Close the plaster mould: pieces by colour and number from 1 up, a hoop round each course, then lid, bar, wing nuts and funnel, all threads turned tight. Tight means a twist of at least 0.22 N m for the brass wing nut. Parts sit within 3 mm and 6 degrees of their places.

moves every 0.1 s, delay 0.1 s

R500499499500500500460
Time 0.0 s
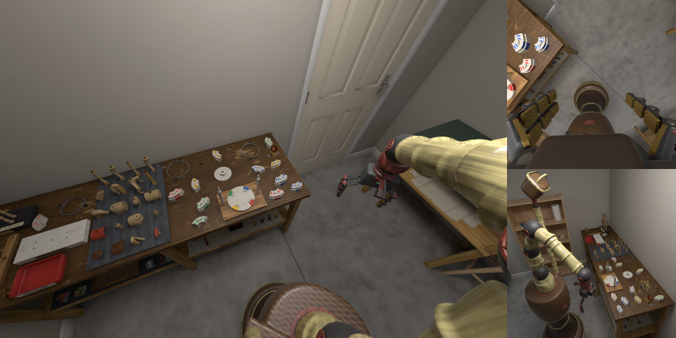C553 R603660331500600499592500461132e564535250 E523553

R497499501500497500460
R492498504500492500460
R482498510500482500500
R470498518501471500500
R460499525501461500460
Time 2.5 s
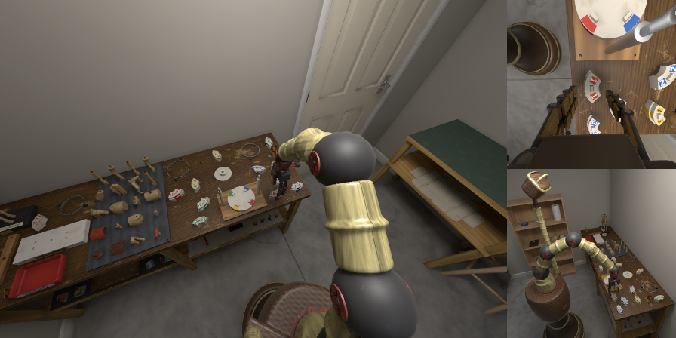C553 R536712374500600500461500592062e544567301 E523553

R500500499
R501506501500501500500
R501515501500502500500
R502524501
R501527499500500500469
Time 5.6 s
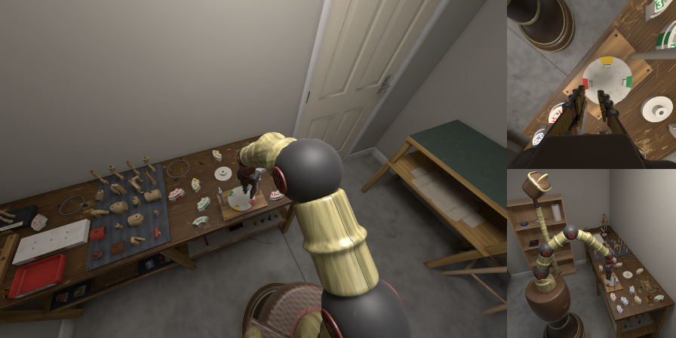C553 R497705363501600500409501541027e526562291 E523553

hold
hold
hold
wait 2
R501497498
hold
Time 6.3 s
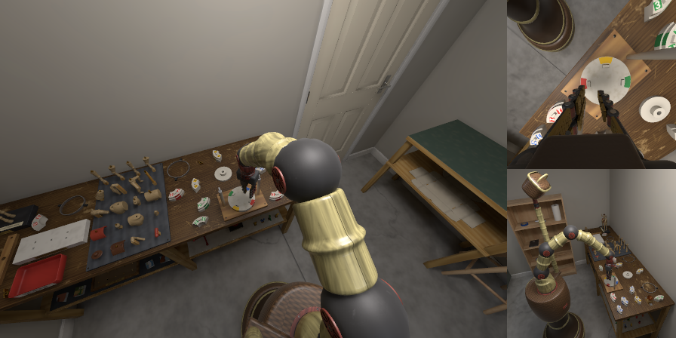C553 R497705364500600500408500540027e526563292 E523553

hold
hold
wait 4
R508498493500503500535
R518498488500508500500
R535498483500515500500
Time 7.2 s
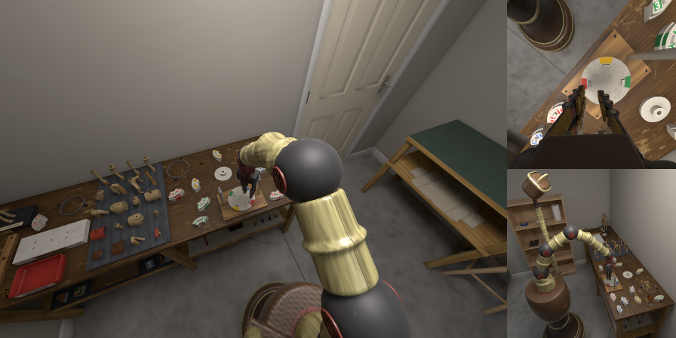C553 R498704363500600500409500541027e526562291 E523553

R548498482500521500500
R557498490500527500500
R557498503500530500500
R553501521500530499500
R546506535500529499500
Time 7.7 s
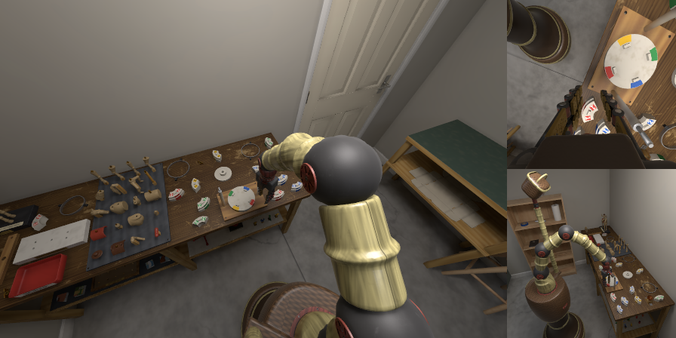C553 R517704358499600500427499568039e537557289 E523553

R534516539500524499500
R523523535500518499500
R512523522500510499500
R505515510
R501507501
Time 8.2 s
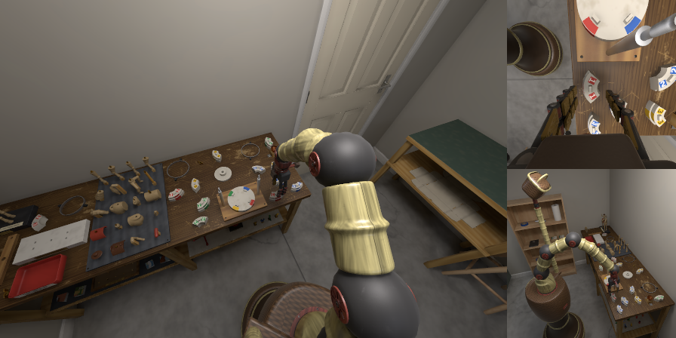C553 R535713374500600499462501592062e544568300 E523553

hold
R501498499501500500500
hold
hold
hold
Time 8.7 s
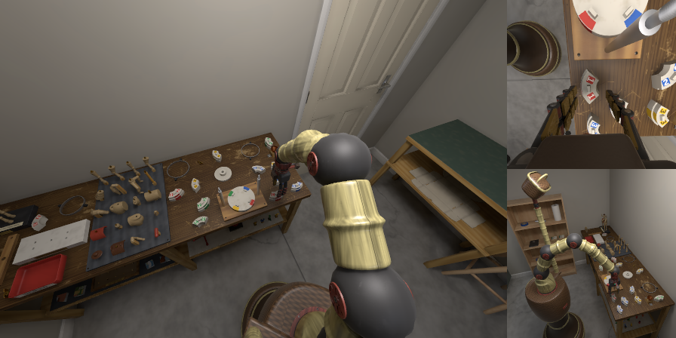C553 R536715375500600500462500593062e544569302 E523553

R500504496
R500510493
R501519493
R501522497500500500469
R501521498
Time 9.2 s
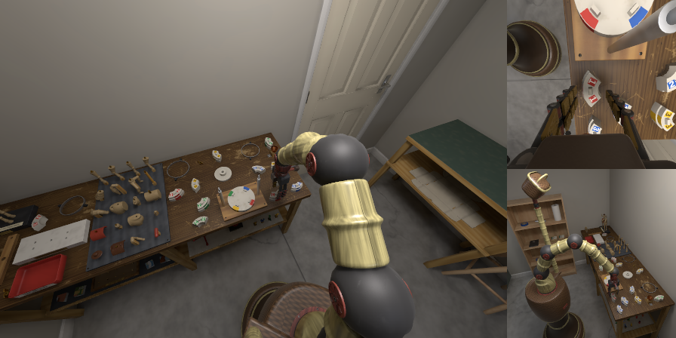C553 R536719374500600500462500593062e544571303 E523553

R500514500501500500465
R500506500
hold
hold
hold
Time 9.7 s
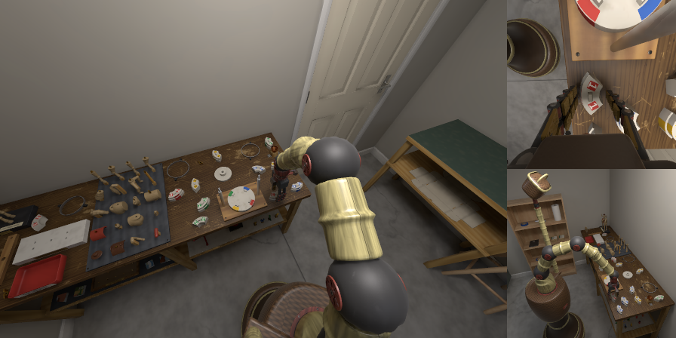C553 R536726373500600500462500593062e543575306 E523553

hold
hold
hold
hold
hold
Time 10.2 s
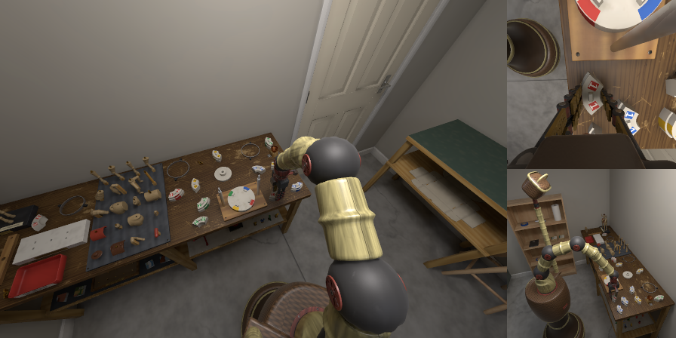C553 R536726373500600500462500593040e543575306 E523553

hold
hold
R501497498
R501492498
R500484498
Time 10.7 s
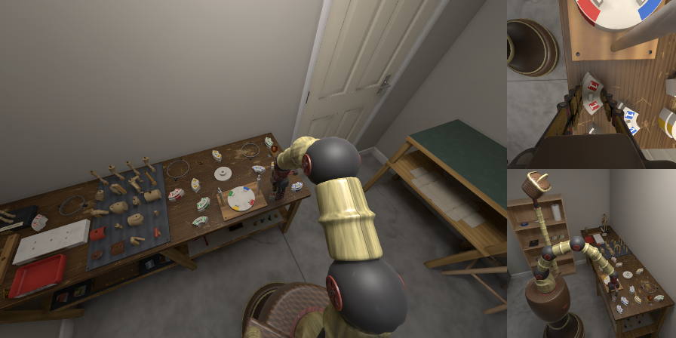C553 R536726373500600500462500593039e543575306 E523553

R497469493500498500500
R493457485500495500500
R484454473500488500500
R475459464499482500500
R464473463499477500500
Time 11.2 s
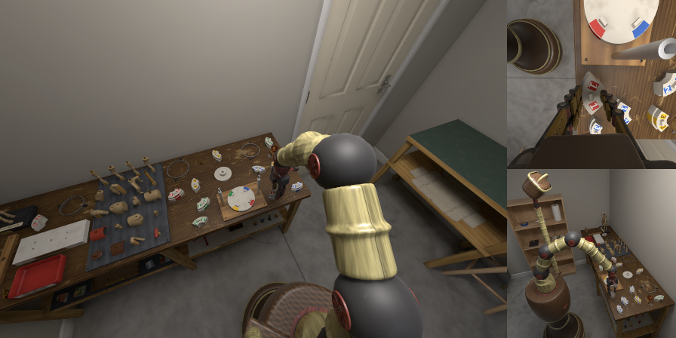C553 R533712368500600501455499589039e542564296 E523553

R456484470499474500500
R450495482499472500500
R447498496499472500500
R450499509499474501500
R455498516500478501500
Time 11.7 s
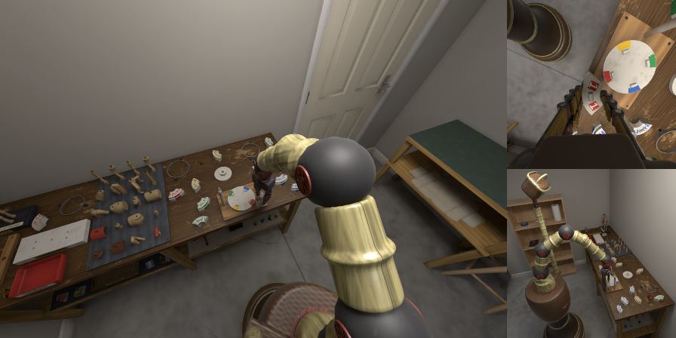C553 R514704357501600501424500565039e532558288 E523553

R468498516500485501500
R480498511500491501500
R492498505501496501500
R498497500501498501500
R500498498
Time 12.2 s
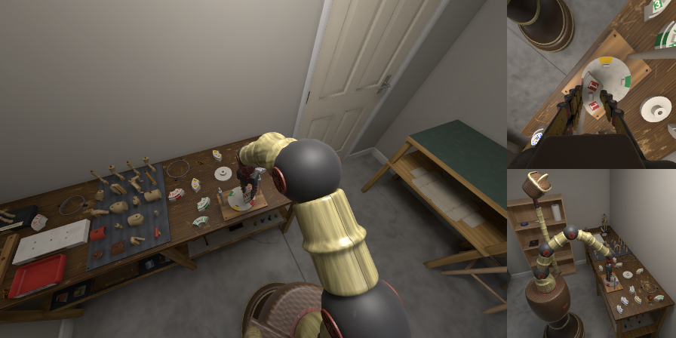C553 R497705363500600500409500541039e526563291 E523553

hold
hold
hold
hold
hold
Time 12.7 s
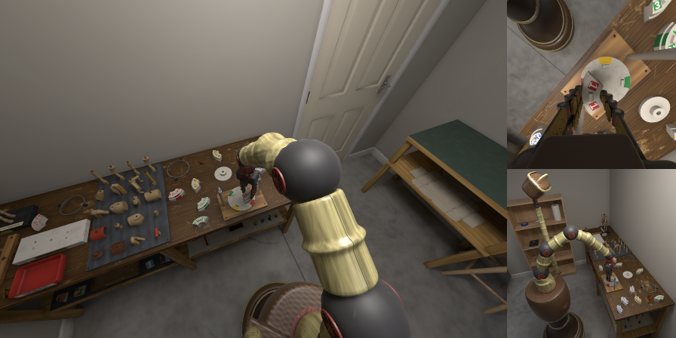C553 R497705364500600500408500540039e526563292 E523553

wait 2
R501504498
R502511497
R502518496
R502520496
R501518496
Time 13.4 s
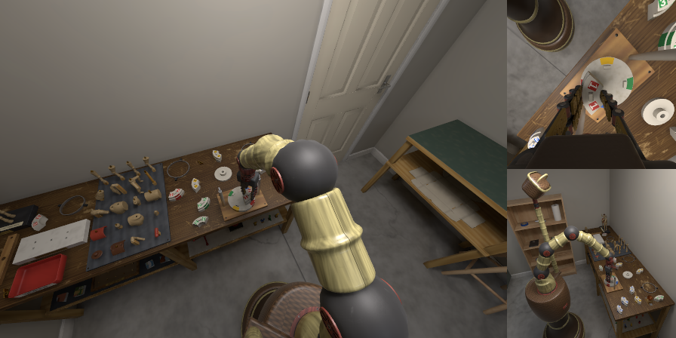C553 R497709363500600500408500540039e525565293 E523553

R500515497
R500509499500500500500
R500506499
R501502499
R501501498
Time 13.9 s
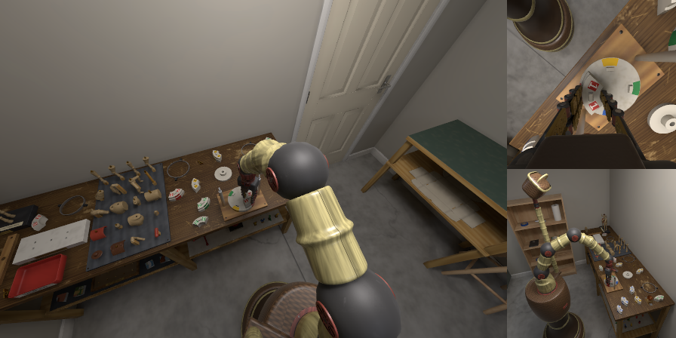C553 R497717362500600500408500540039e524569296 E523553

hold
hold
R501500498500500500510
R501498498
hold
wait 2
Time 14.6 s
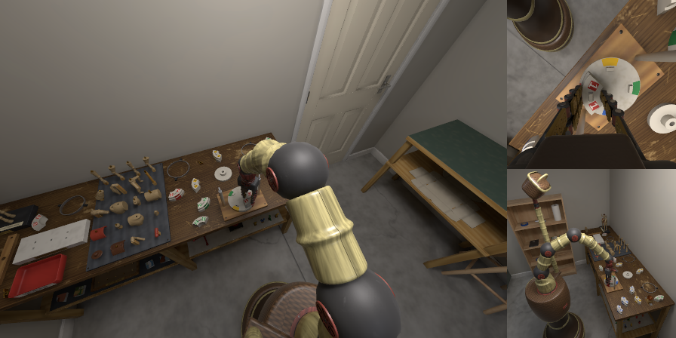C553 R497717363500600500408500540039e524569296 E523553

hold
hold
hold
hold
hold
hold
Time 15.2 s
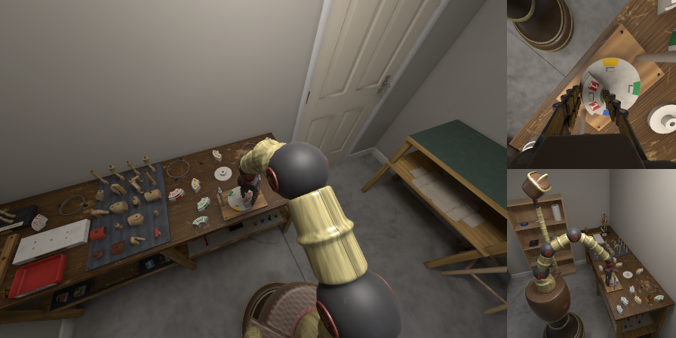C553 R497717362500600500408500540049e524569296 E523553

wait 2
R501492499
R501483499500500500513
R500468499
R500456499
R501444498
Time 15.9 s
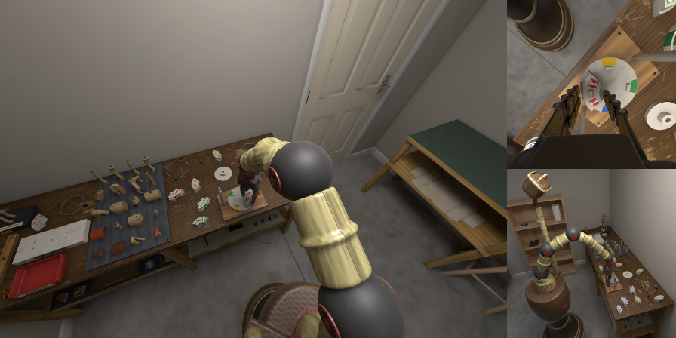C553 R497711362500600500409500540049e525566294 E523553

R502439499
R504439502499501500500
R509446506499503500500
R520460514499506500500
R531474522500510500500
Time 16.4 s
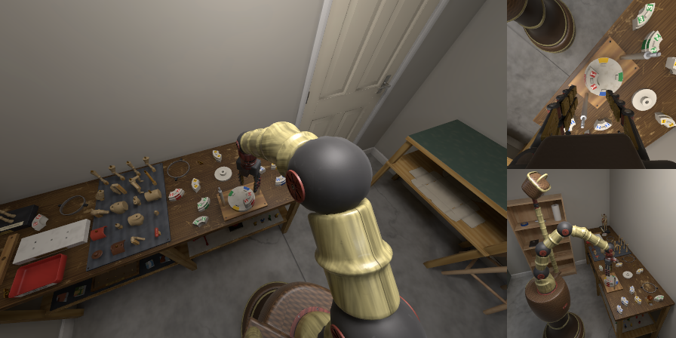C553 R498683364500600500409500542062e530553283 E523553

R542488530500514500500
R548495536500516499500
R552499538500517499500
R552502538500518499500
R551510537501518500500
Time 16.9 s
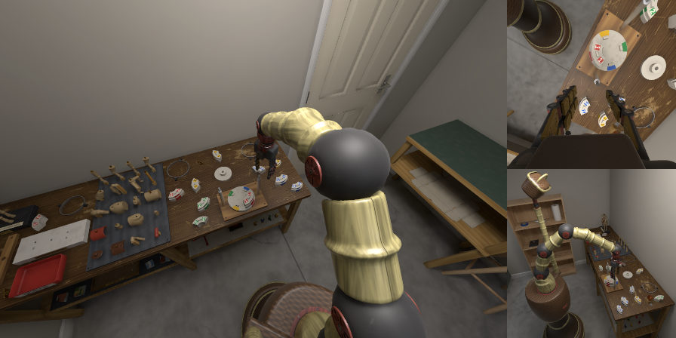C553 R518677379500600499421500562062e538555290 E523553

R549520536501517500500
R545534532501515499500
R538545527501512499500
R525554518501508499500
R514556510501505499500
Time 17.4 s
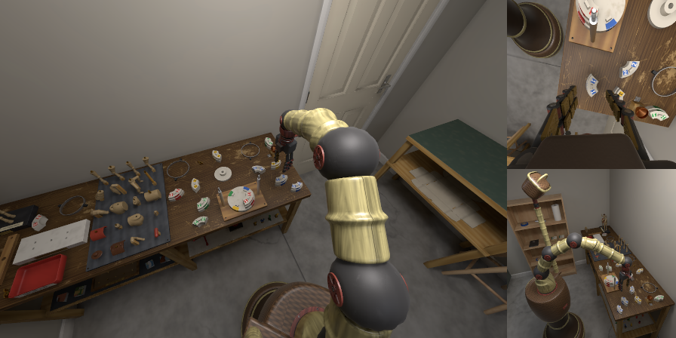C553 R541690397500600499441501581062e547568305 E523553

R506550503
R502540499
R500526498502500500500
R499515497
R500506498
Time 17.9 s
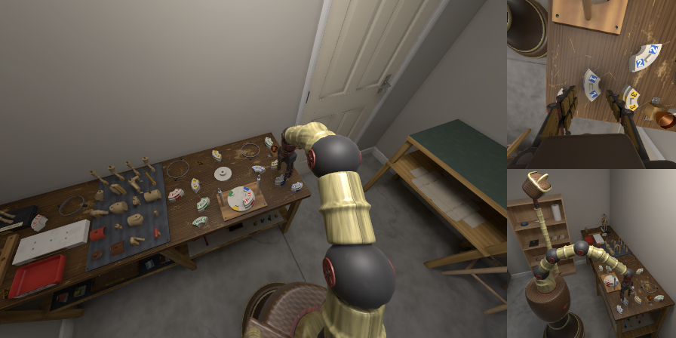C553 R545712399500600499445501583062e549581313 E523553

hold
hold
hold
R499504498
R499511498
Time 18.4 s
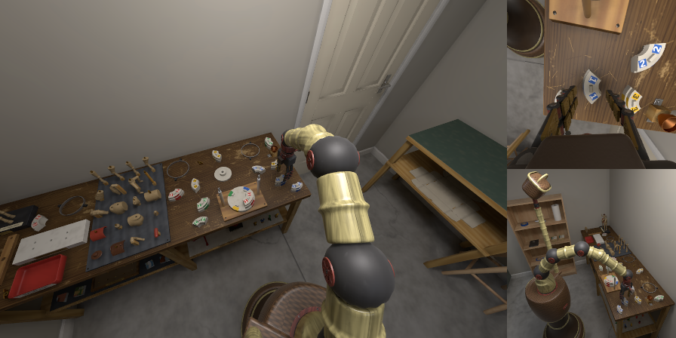C553 R545715399500600500445500583062e548582314 E523553

R499520497
R500523499500500501469
R500522498
R501516499500500500465
R501507498
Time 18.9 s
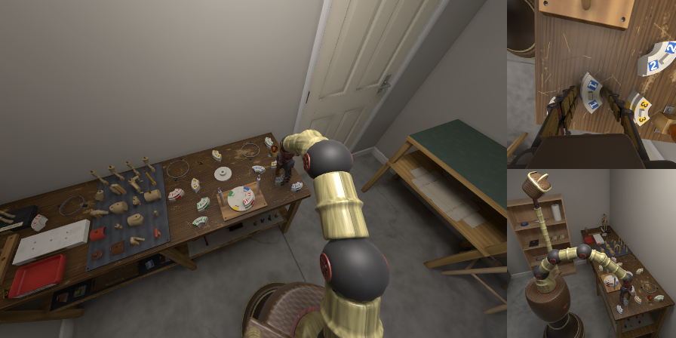C553 R545725399500600500445500583062e548588317 E523553

hold
hold
R500498498
hold
hold
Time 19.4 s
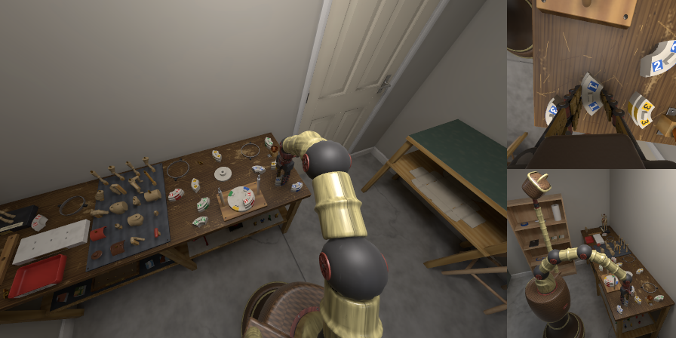C553 R545727399500600500445500583040e548589318 E523553

hold
R500498499
R500492499
R499484499500502500500
R495467501500510500500
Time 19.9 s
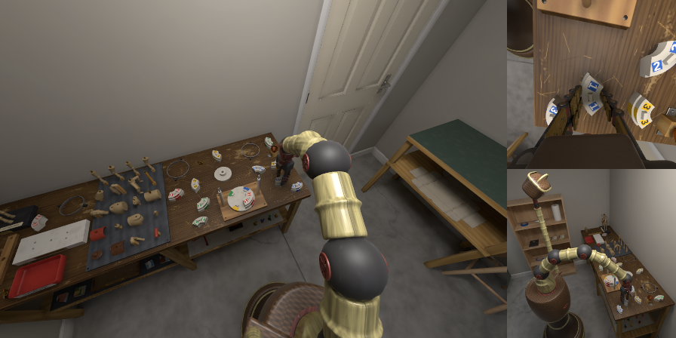C553 R544726399500600500445500583039e548589317 E523553

R489455501500519500500
R481450504500532500500
R475455505500542500500
R472469506500549500500
R472482504500551501500
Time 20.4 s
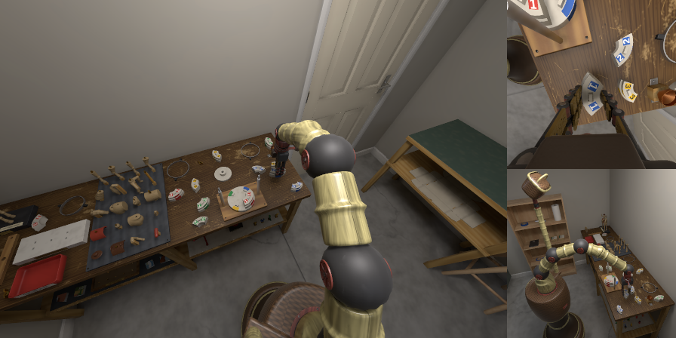C553 R537708401500600500483500598039e545580313 E523553

R473493501500552501500
R474496500500552501500
R474498498500552500500
R474497496500552500500
R475497494500551501500
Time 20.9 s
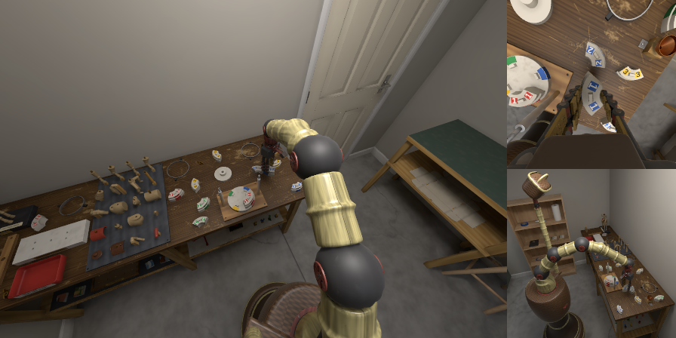C553 R523704402500600500573500569039e538580312 E523553

R476497492500551501500
R477497491500552501500
R477498489500552500500
R478498487500552500500
R479498485500552500500
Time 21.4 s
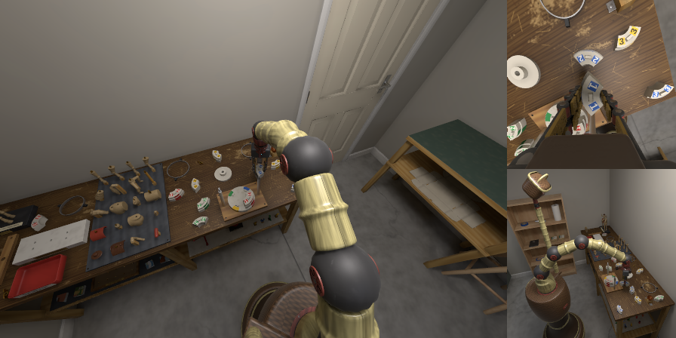C553 R512703399500600500600500495039e532579310 E523553

R480497484500552501500
R480497483500552501500
R481497481499552501500
R482498479499552500500
R482498477499552500500
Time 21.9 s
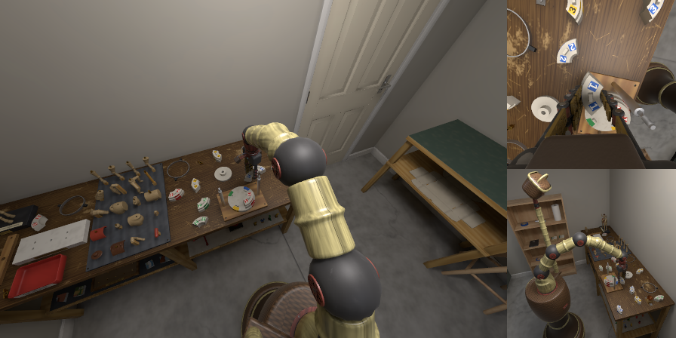C553 R500704391500600499551500414039e527576307 E523553

R483498475500551500500
R485497475500548500500
R488497477500543500500
R491499482499532500500
R495501488499520501500
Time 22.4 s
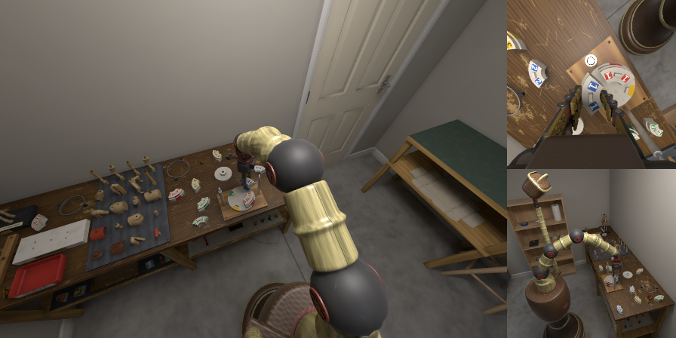C553 R493704381500600500478500402039e524571301 E523553

R498500495500510501500
hold
hold
hold
hold
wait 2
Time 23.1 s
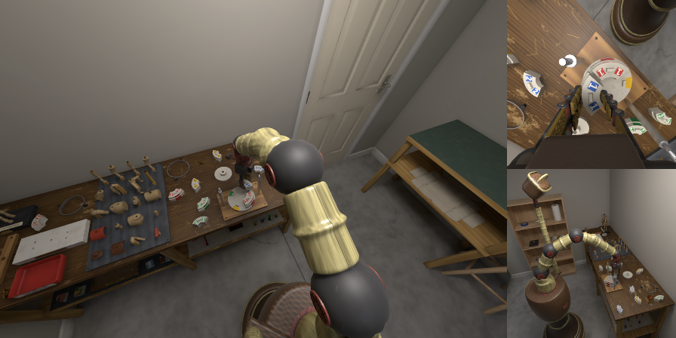C553 R492704378499600499460499408039e523571300 E523553

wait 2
R500505498500500499500
R500512497
R500520496
R500522497501500500500
R500521496
R500515497
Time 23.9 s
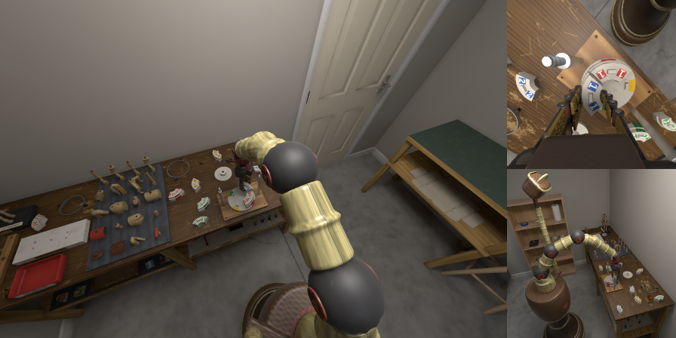C553 R492712377500600499460499408039e522575302 E523553

R500509498
R500507498
hold
hold
R500500498500500500510
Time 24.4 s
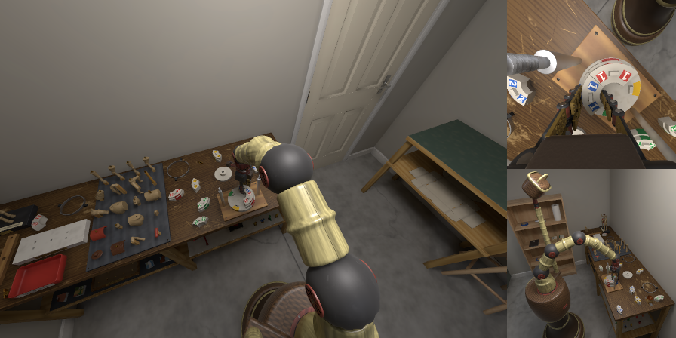C553 R491717377500600500460500408039e520578304 E523553

R500499498
hold
R501498498
hold
hold
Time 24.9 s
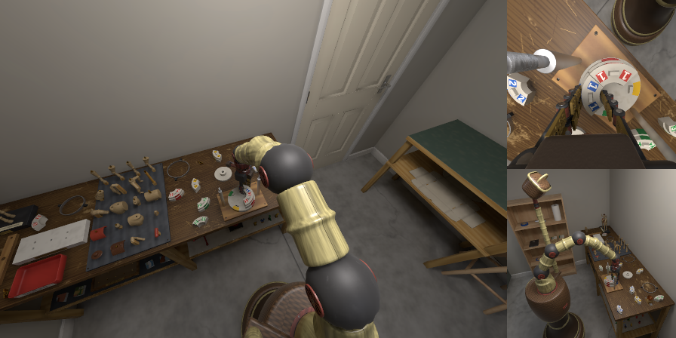C553 R491717377500600500460500408044e521578304 E523553

Re496503507
hold
R500498499
hold
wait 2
R501492499
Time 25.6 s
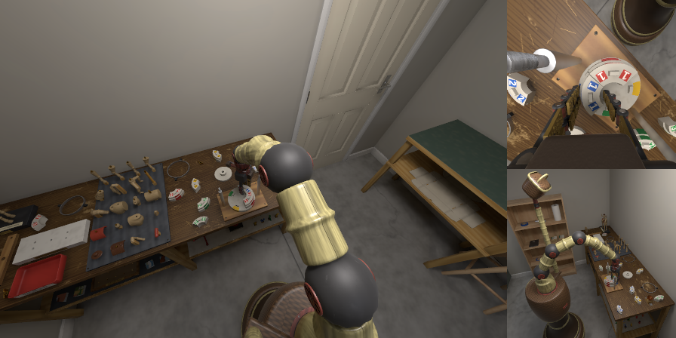C553 R491717377500600499460500408050e520577304 E523553

R501485499
R501471499
R501459498
R500447499
R500442498
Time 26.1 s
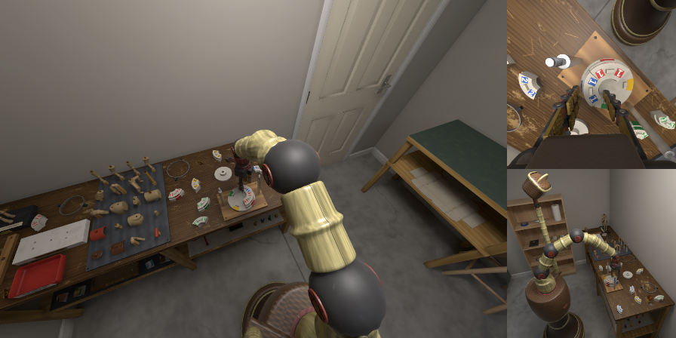C553 R491705377500600500460500408050e522572300 E523553

R500445498
R501452498
R501467499
R501479499
R500491499
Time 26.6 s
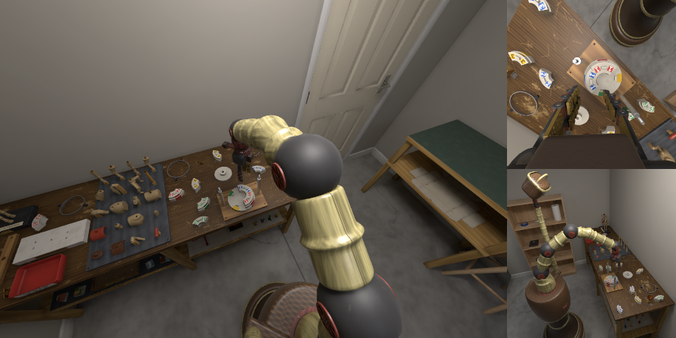C553 R491683377500600500460500408050e525561292 E523553

hold
hold
R501498498
hold
hold
hold
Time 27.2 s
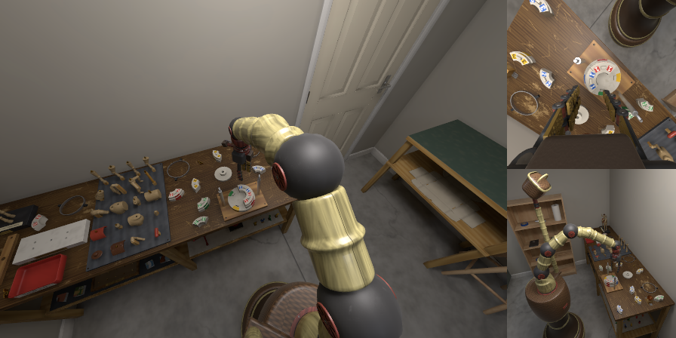C553 R491682377500600499460500408050e525560292 E523553

B503500504
B507500511
B513500521
B519500529
B524501537
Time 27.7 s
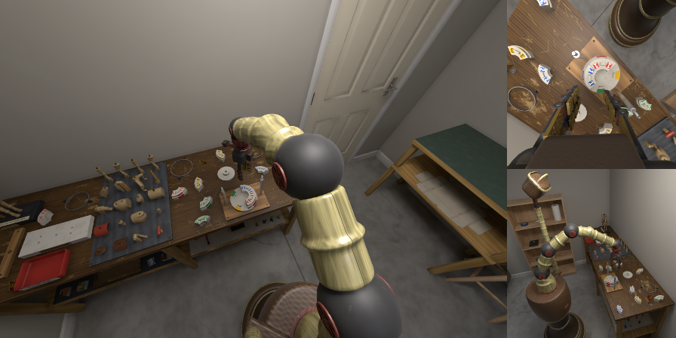C553 R491682378500600500460500408050e526560292 E523553

B529501544
B533501551
B537501557
B539502562
B542502565
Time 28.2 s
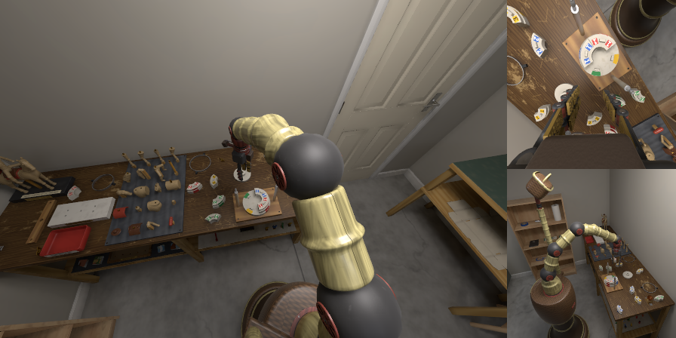C553 R491682377500600500460500408050e526560291 E523553

B543502568
B544502569
B544503569
B544503568
B542502565
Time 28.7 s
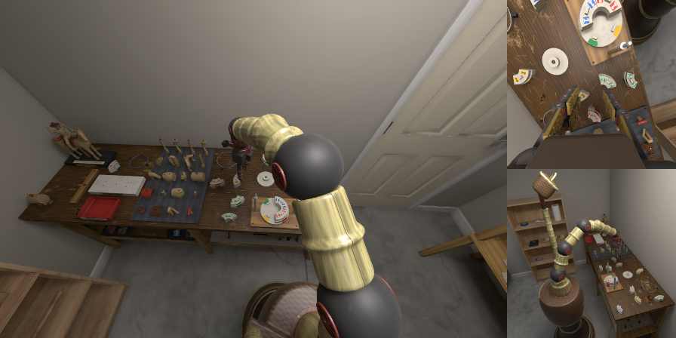C553 R491682377500600499460500408050e526560290 E523553

B540502562
B537501557
B534501552
B529501545
B524501538
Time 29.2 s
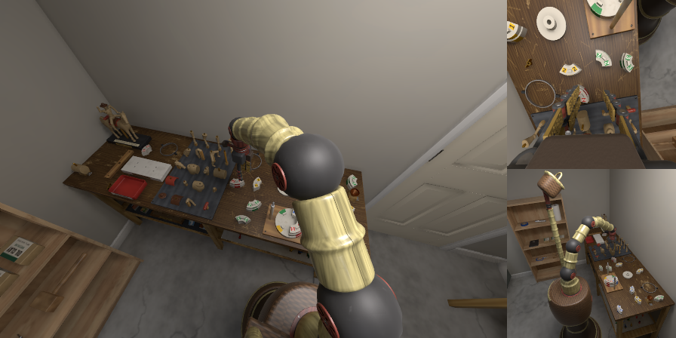C553 R491682377501600499460500408050e526560290 E523553

B519501530
B514500522
B508500513
hold
hold
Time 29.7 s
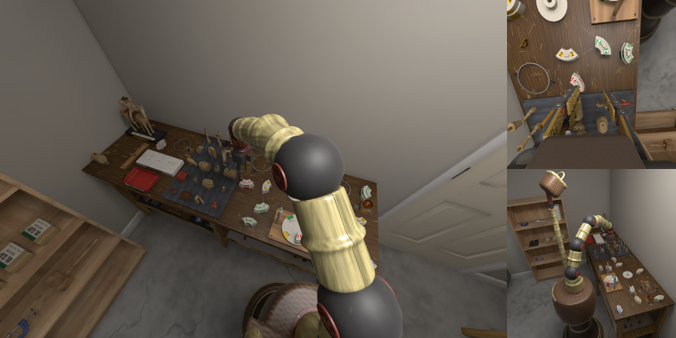C553 R491682376501600499460500408050e525560291 E523553

hold
hold
hold
E495500
E473499
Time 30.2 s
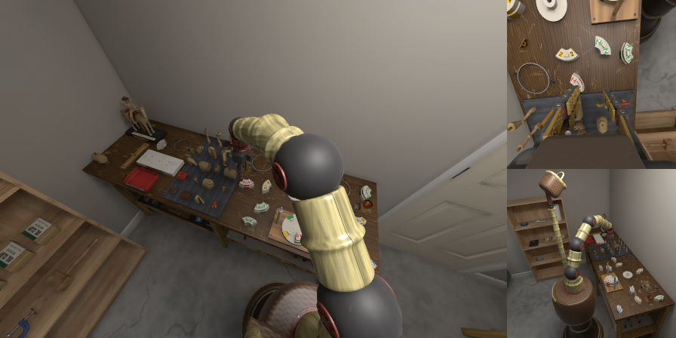C553 R491682377500600499460500408050e525560292 E523553

E441499
E407498
E386497
E385497
E405497
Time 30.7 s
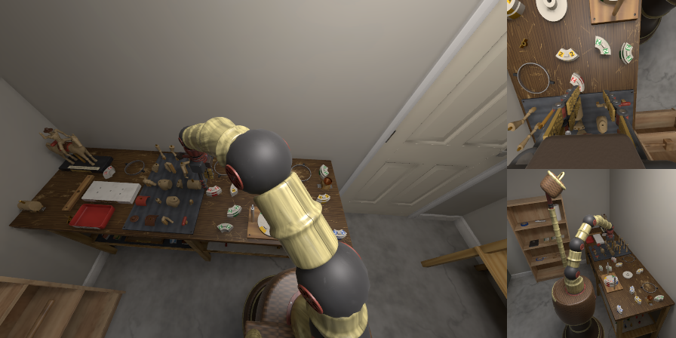C553 R440682364500600500495500400050e502560296 E502552

E439499
hold
hold
hold
hold
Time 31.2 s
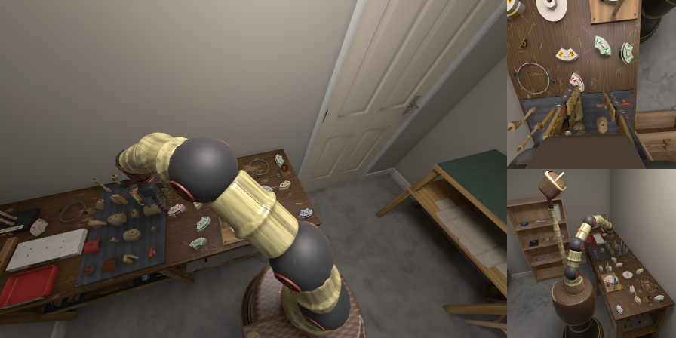C552 R407682342501600500522500402050e485560293 E487552

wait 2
R507498503500498500512
R514498508500496500500
R526498518500492500500
R537498526500489500500
R547498533500486500500
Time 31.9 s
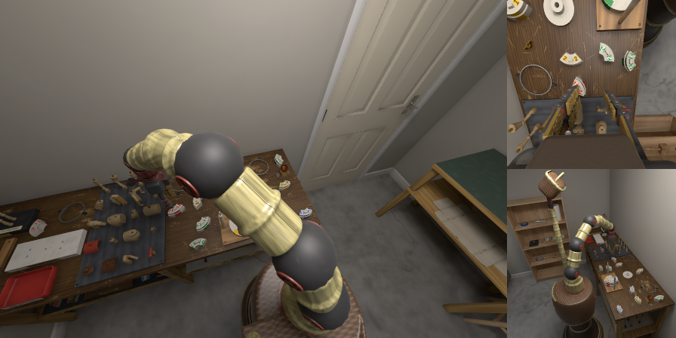C552 R413682347501600500529500404053e487559295 E487552

R552498537500484500500
R554498539500483500500
R554498539501483500500
R554498539501483500500
R554498539501482499500
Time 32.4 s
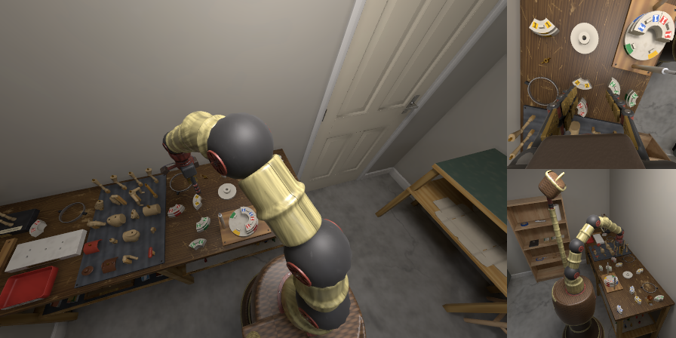C552 R438682365500600500555500416062e499555301 E487552

R554498539500482499500
R554498539500483499500
R554498539501483499500
R554498539501483499500
R554498539501483499500
